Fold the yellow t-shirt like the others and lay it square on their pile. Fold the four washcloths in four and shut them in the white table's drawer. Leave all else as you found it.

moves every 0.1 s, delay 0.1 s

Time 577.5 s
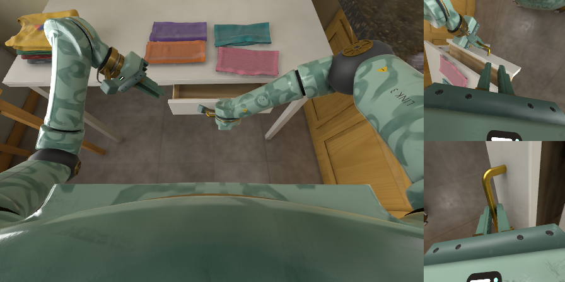C568 R515650336499588547498453588012e572556307 L463603330558582500418558500015e410593270 E500569

R501499471494501500500
R501499471494500500500
R501499472494500500500
R501499471494501500500
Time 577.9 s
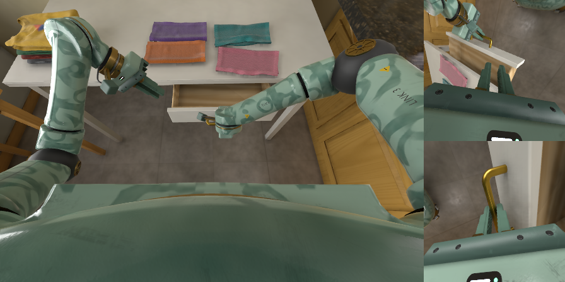C568 R515650326500592540498460591012e573556307 L463603330558582500418558500015e410593270 E500569

R500499473495501500500
R500499479496501501500
R500499485497500501500
hold
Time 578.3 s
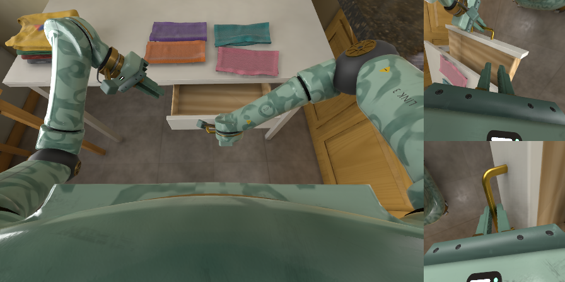C568 R515650318500593536498464593012e574557307 L463603330558582500418558500015e410593270 E500569

hold
hold
R500499494
R500499492498501500500
R500499490
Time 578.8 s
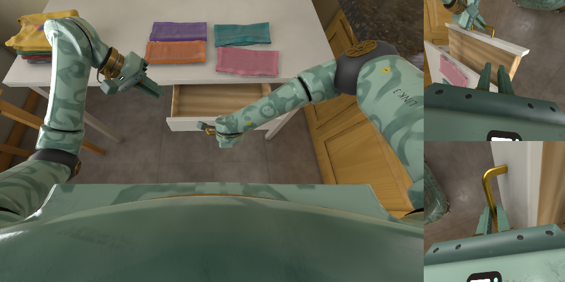C568 R515650317500594535498465594012e574557307 L463603330558582500418558500015e410593270 E500569

R500499489
R500499489498500501500
R500499489497500501500
R500499489
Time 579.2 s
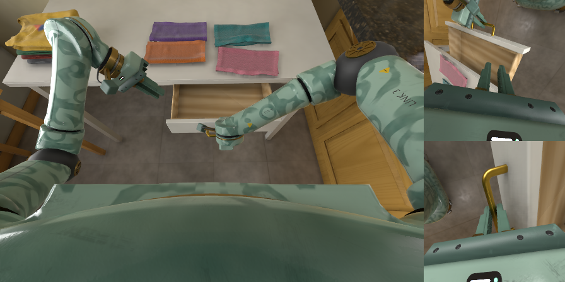C568 R516650315500594534498466594012e574557307 L463603330558582500418558500015e410593270 E500569

R500499489498501500500
R500499489498501500500
R500499489
R500499489498501501500
